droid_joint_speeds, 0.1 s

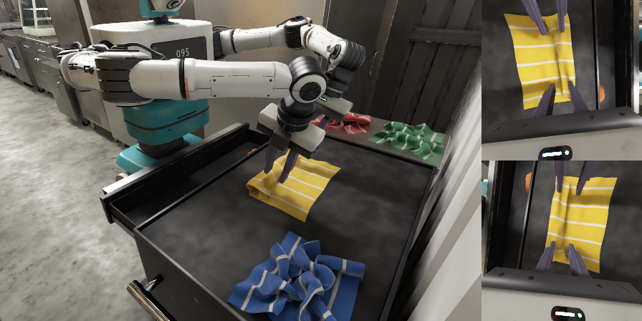R joints 98 15 -98 58 -62 93 -48, 520 -63 1016, -26 19 -95, 97 5 -26, 33. L joints 101 20 -103 66 -58 87 -43, 511 82 1016, -24 -22 -95, -97 -5 25, 33. Torso joints 402. Base. Camera 780 -538 1382, -52 67 -53, 79 61 0

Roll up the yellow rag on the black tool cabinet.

[0.17, 0.40, -0.02, 0.96, -0.25, -0.46, 0.44, 0.71, 0.18, 0.33, -0.03, 0.82, -0.30, -0.42, 0.37, 0.71, 0.000, 0.000, 0.000, 0.00]
